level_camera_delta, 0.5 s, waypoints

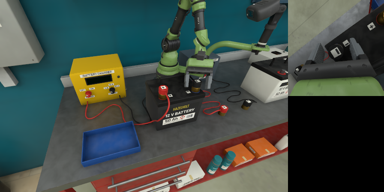R 212 323 468, -10 79 -60, -99 0 17, 72. Camera 1405, -1 63 78, 100 2 0

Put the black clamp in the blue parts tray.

R500501500500500500454
